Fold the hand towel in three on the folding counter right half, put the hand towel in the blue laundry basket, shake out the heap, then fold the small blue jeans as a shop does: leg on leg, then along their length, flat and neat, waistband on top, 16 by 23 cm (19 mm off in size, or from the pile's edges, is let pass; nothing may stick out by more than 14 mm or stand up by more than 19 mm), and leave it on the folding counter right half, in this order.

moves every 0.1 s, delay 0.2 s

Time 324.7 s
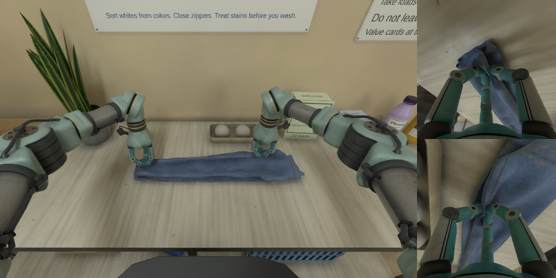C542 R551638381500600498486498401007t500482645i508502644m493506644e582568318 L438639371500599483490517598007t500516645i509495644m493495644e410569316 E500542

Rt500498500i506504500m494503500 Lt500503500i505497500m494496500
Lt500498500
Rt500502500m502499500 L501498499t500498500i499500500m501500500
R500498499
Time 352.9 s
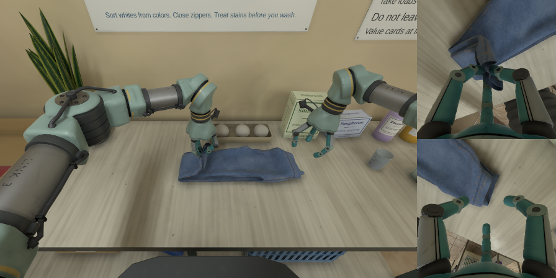C542 R586616370486599500599514496071t500456646i538522647m462522647e613552301 L494621366500600500600500493005t500514645i509494646m493498647e437555324 E500542

L513513498
L511514499501501500500
L510514499501501500500
L510514499
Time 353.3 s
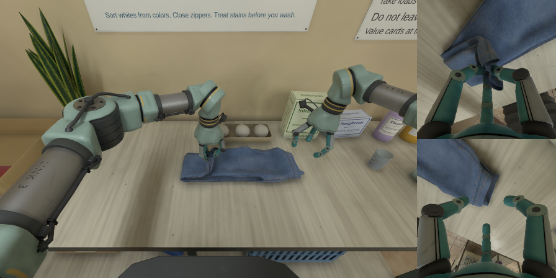C542 R586616370486599500599514496071t500456646i538522647m462522647e613552301 L500626366500600500600500492005t500514645i509494646m493498647e443558325 E500542

L509514498500501500500
L509514498
L509513498
L506509499
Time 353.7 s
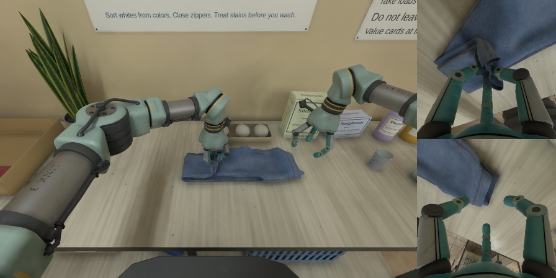C542 R586616370486599500599514496071t500456646i538522647m462522647e613552301 L503631366500600500600500491005t500514645i509494646m493498647e447561324 E500542

hold
hold
hold
L499499498
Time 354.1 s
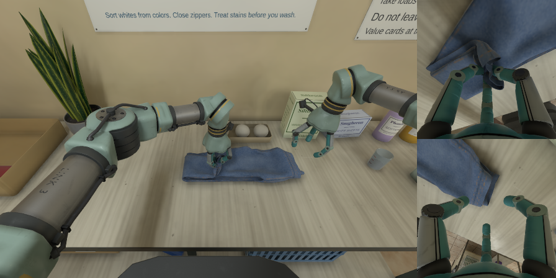C542 R586616370486599500599514496071t500456646i538522647m462522647e613552301 L506635366500600500600500490005t500514645i509494646m493498647e450563324 E500542

hold
L499499498500501500500
Lt500474484i466520469m536518466
L499501498t500485490i477514480m524512479
L498503499t500507499i502499496m497496496
L498506499t500522502i521488500m477484500
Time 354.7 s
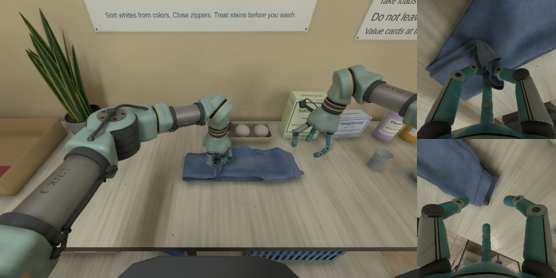C542 R586616370486599500599514496071t500456646i538522647m462522647e613552301 L506635366500600500599500489005t500514645i509494646m493498647e450564324 E500542

L498507499t500525502i525486501m473481500
L500505498500500498500t500521502i525486502m473482501
L501502498500500497500t500508501i512493501m487492501
L502499498500500496500t500501500i503498500m497498500
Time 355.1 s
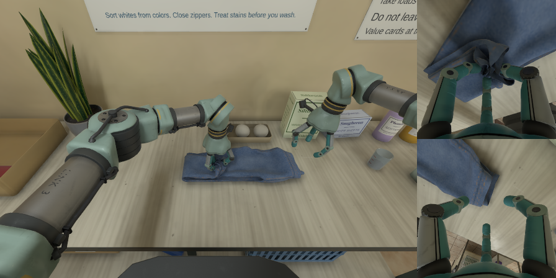C542 R586616370486599500599514496071t500456646i538522647m462522647e613552301 L506637366500600500599500489038t500531646i522487646m478488646e450565324 E500542

L503499498500500496500t500499500i498501500m501501500
L503499499500500496500t500493498i490506498m509506498
L504499499500500496500t500488497i484509496m515509496
L506498499t500488497i485509495m515509496
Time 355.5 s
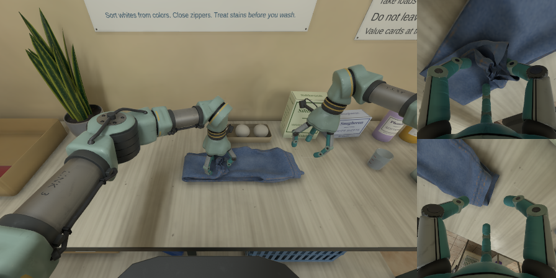C542 R586616370486599500599514496071t500456646i538522647m462522647e613552301 L507638366503600500599497489062t500539646i534480646m466480646e449566324 E500542

L508497498501500498500t500493499i492505498m508505498
L510497498t500497501i498501501m502501501
L511497498t500500501i502499502m498499502
L512498499t500501501i502499502m498499502
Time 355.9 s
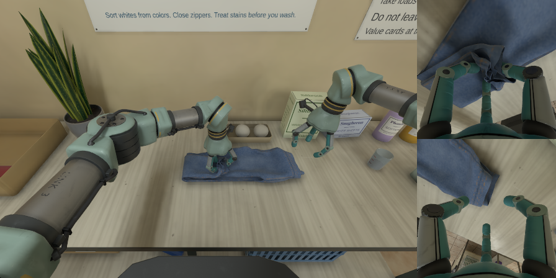C542 R586616370486599500599514496071t500456646i538522647m462522647e613552301 L509638366506600500599494489032t500527644i519489642m480489643e449567324 E500542

L512497499
L512497498t500501501i502499501m498499501
L511497498i502499501m498499501
L511498498i502499501
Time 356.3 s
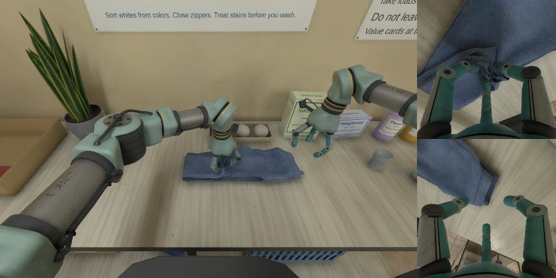C542 R586616370486599500599514496071t500456646i538522647m462522647e613552301 L513637366507600500599493489034t500527645i520488645m478488645e453567324 E500542

L511498498
L511498498
L511497498t500509501i510495501m491495501
L509492498t500510501i511494501m490494501
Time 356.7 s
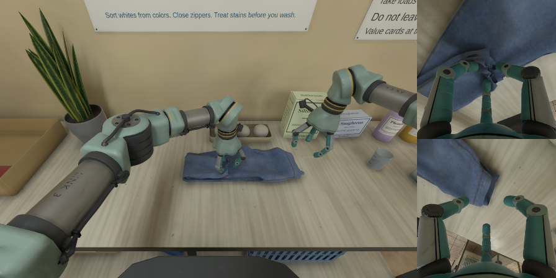C542 R586616370486599500599514496071t500456646i538522647m462522647e613552301 L517637366507600500599493489038t500528646i522487646m477487646e457567323 E500542

L506487498
L504484498
L503483498m498499500
L502482498
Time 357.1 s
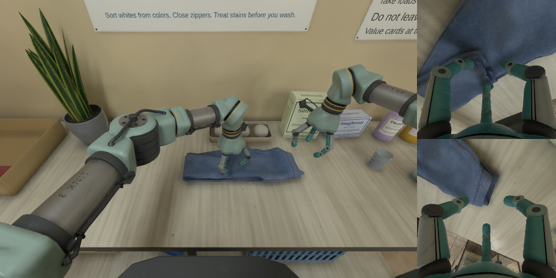C542 R586616370486599500599514496071t500456646i538522647m462522647e613552301 L520635366507600500599493489056t500537647i531482647m469482647e461566323 E500542

L500480498
L488476497e488492502
L474472496e473488505
L463468496501499500500
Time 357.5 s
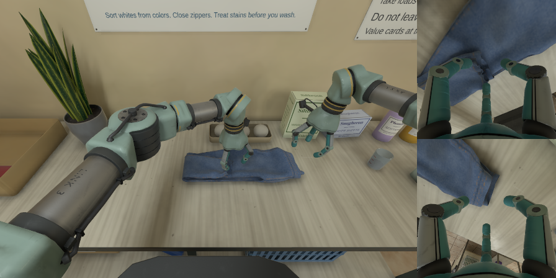C542 R586616370486599500599514496071t500456646i538522647m462522647e613552301 L521630366507600500599493489060t500538647i533481647m467481647e461562323 E500542

L458466495
L458466494502500500500
L458465495
L458465495
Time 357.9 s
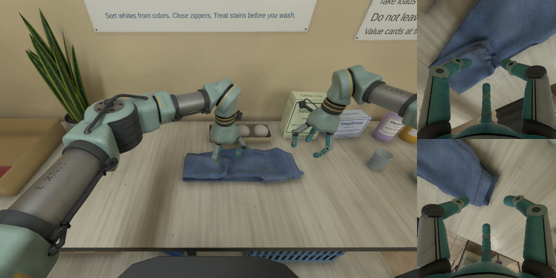C542 R586616370486599500599514496071t500456646i538522647m462522647e613552301 L512622365507600501599493490060t500538647i533481647m467481647e450558325 E500542

L460467495501500500500
L471476496
L483486497
hold
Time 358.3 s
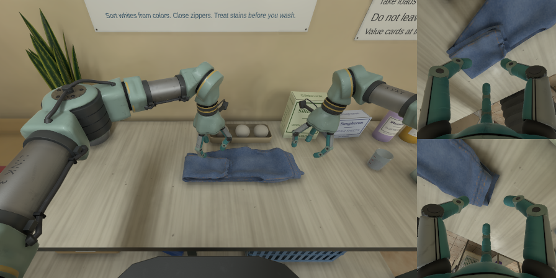C542 R586616370486599500599514496071t500456646i538522647m462522647e613552301 L499611364507600503599494489060t500538647i533481647m467481647e435550324 E500542

hold
hold
L499499498
R498499498t500502500i497498499m504498499 L495499498500496500500
